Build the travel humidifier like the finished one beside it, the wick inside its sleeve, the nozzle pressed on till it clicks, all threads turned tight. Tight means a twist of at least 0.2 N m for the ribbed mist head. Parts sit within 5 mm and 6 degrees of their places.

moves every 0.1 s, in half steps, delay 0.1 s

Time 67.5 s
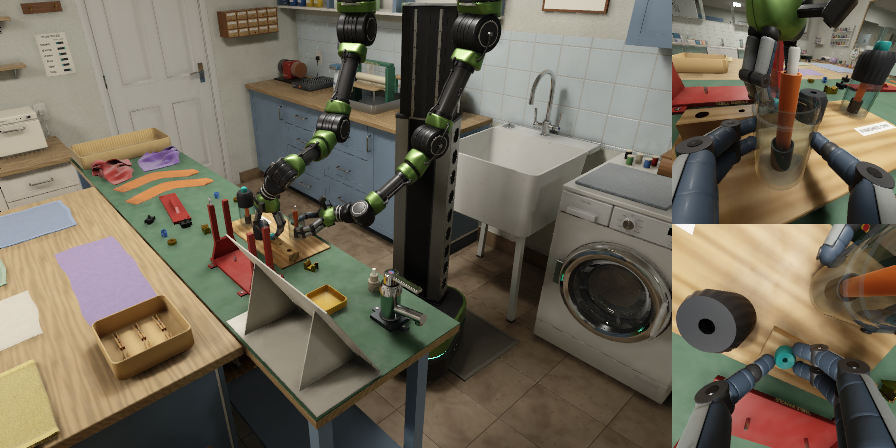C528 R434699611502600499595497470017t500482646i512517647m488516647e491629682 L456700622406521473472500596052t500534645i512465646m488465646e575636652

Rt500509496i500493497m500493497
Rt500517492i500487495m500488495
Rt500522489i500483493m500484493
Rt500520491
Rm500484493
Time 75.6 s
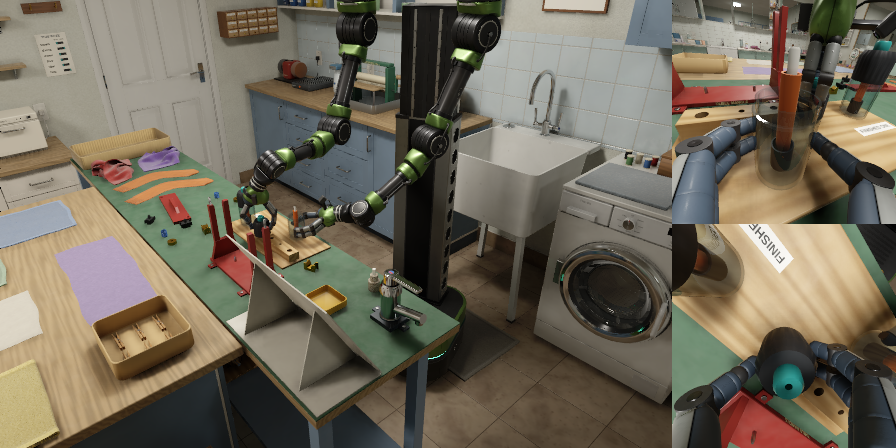C528 R423697627504600500600496502051t500466645i512535647m488534647e491636696 L456700622406521473472500596052t500534645i512465646m488465646e575636652

R506386499500460500500
R514382499500454500500
R537390496500448500500
R563406492500444500500
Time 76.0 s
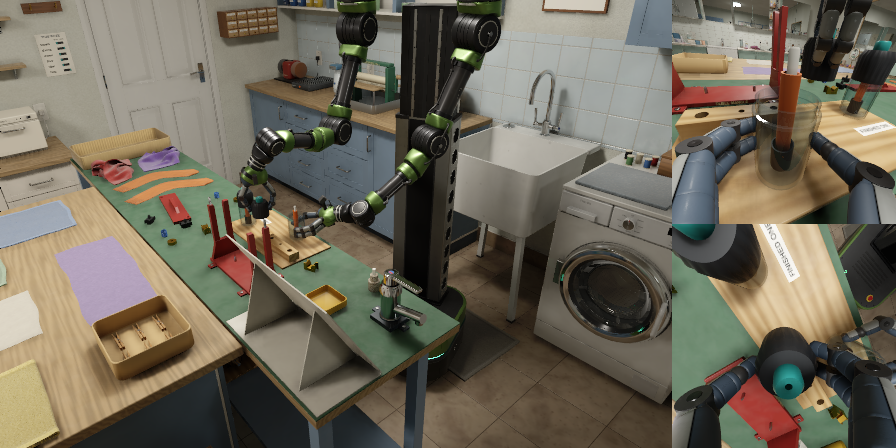C528 R425675626504600501595496531051t500466645i512535647m488534647e493637698 L456700622406521473472500596052t500534645i512465646m488465646e574636652

R590436488502444501500
R606464483500448500500
R614486484500454500500
R608494485500460500500
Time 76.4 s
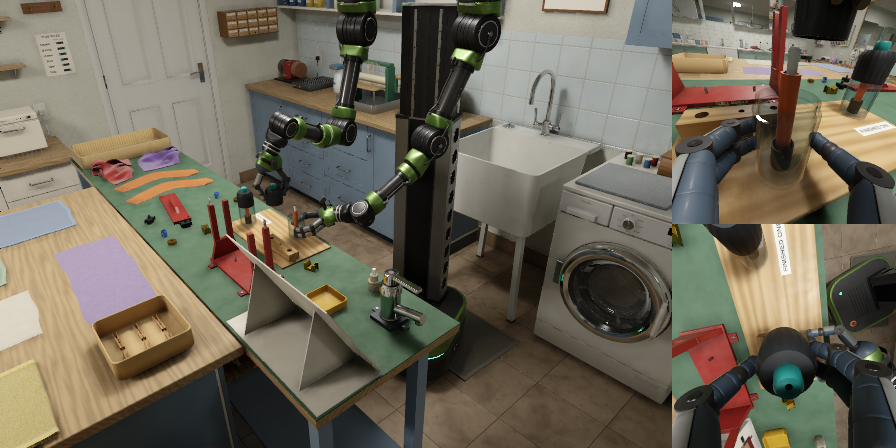C528 R443667624503600502580496560051t500466645i512535647m488534647e499640702 L456700622406521473472500596052t500534645i512465646m488465646e574636652

R587498488500468500500
R563498492501478498500
R534498497500488497500
hold
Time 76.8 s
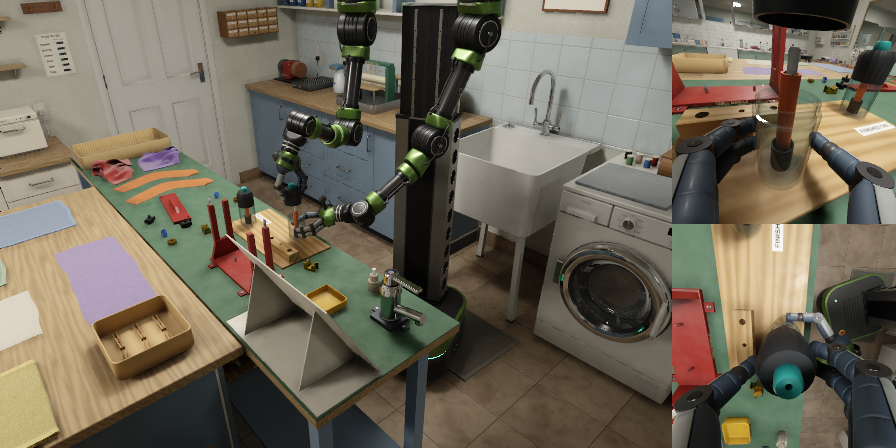C528 R455667622502600503570496572051t500466645i512535647m488534647e503641704 L456700622406521473472500596052t500534645i512465646m488465646e574636652

R504500501
hold
hold
hold
hold
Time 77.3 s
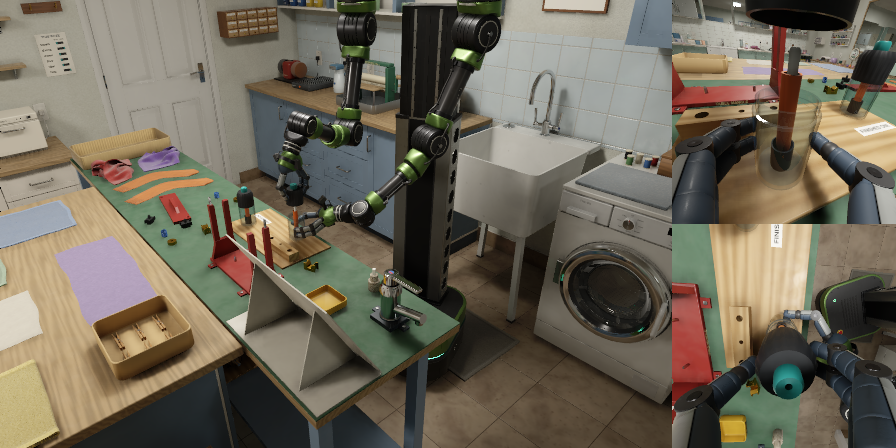C528 R455667622503600503569496573051t500466645i512535647m488534647e504641705 L456700622406521473472500596052t500534645i512465646m488465646e574636652

R501514498
R501532498503500500500
R502550501
R502554501
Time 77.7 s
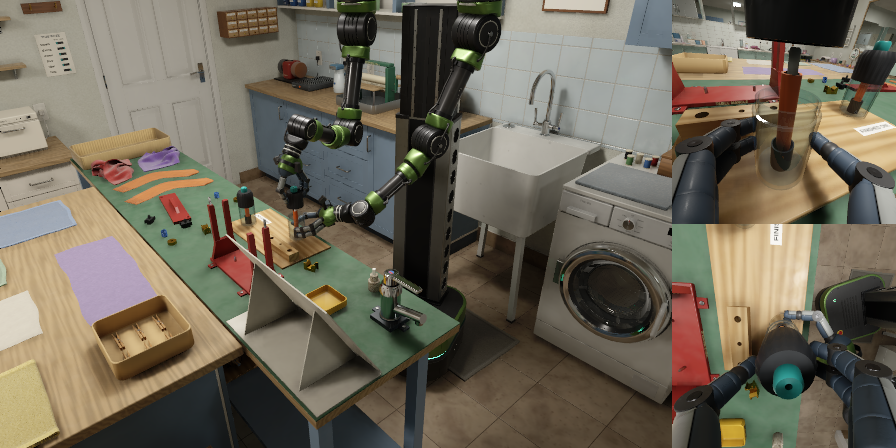C528 R455671622503600504569495572051t500466645i512535647m488534647e504641705 L456700622406521473472500596052t500534645i512465646m488465646e574636652

R502544501
R502532501
R502522501
R503518503
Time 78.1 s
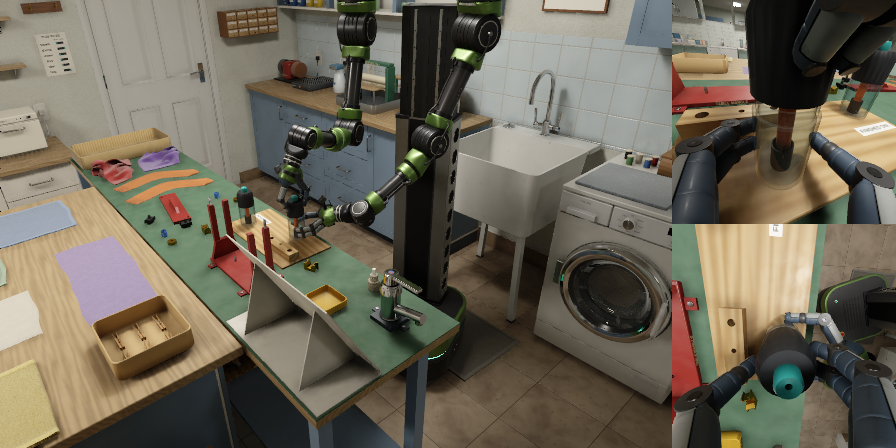C528 R455679622503600504569494572051t500466645i512535647m488534647e505642706 L456700622406521473472500596052t500534645i512465646m488465646e574636652

R503510500
hold
hold
R502502501500516500500
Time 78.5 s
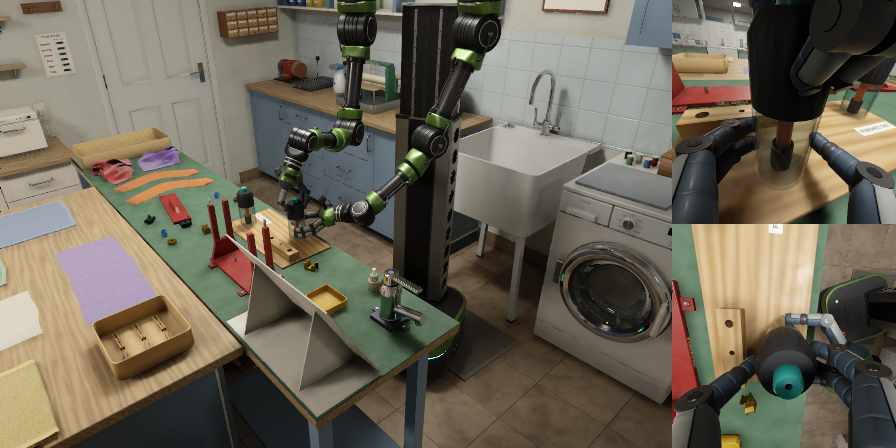C528 R455680622503600504569495572051t500466645i512535647m488534646e505642707 L456700622406521473472500596052t500534645i512465646m488465646e574636652

R502502501498536499500
R502502504500572500500
R502502504500602500500
R502502504500624500500
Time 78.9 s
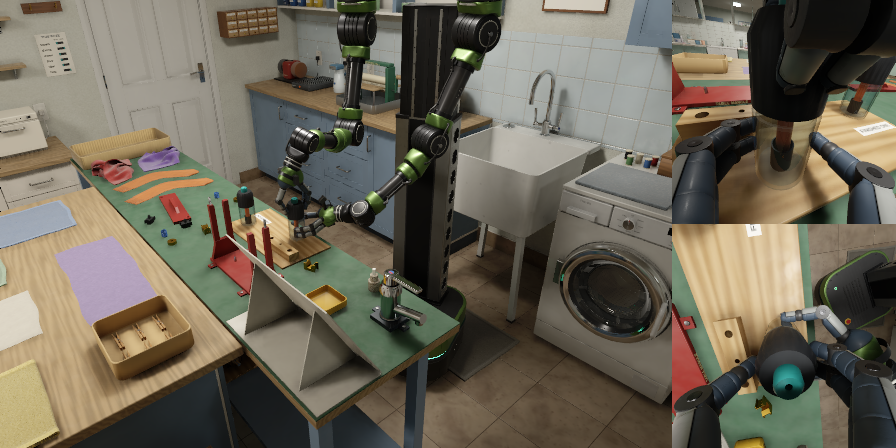C528 R455680622505600503586494551051t500466645i512535647m488534646e505642706 L456700622406521473472500596052t500534645i512465646m488465646e574635652

R502500504500632500500
R502500504500634500500
R503500505502628501500t500513498i500488498m500489498
R503498505502604501500t500504499i500496499m500496499
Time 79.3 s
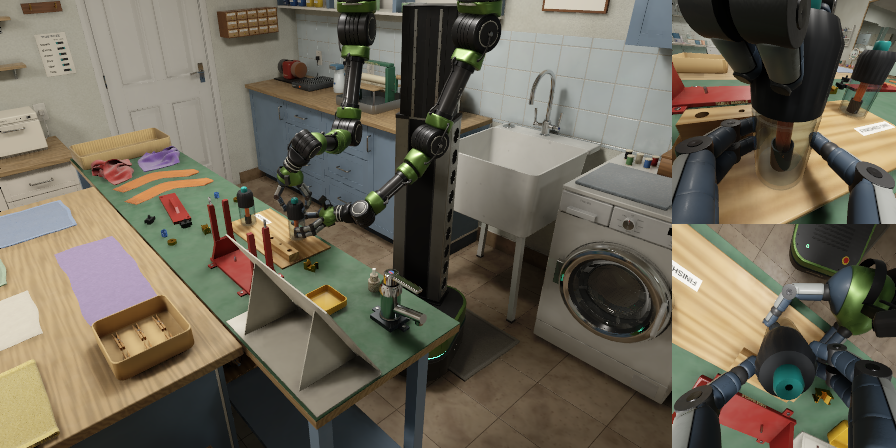C528 R455680622505600498596494474051t500466645i512535647m488534646e503639698 L456700622406521473472500596052t500534645i512465646m488465646e574636652

R502496504503570500500t500499500i500501500m500501500
R503496503501524498500t500498500i500502500m500502500
R502496501501482498500t500497500i500503500m500503500
R503498500500432500500i500503500m500503500
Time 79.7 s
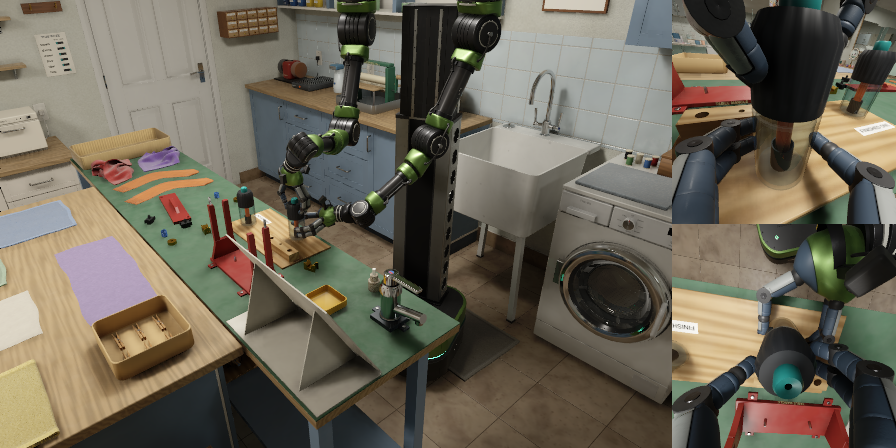C528 R455680622504600497582495443056t500463645i512537647m488536647e501637693 L456700622406521473472500596052t500535645i512466646m488465646e575636652

R501498498500396500500
R501498498499374502500t500499500i500501500
R501496498499368502500t500499500 Lt500475494
R501498498499366502500
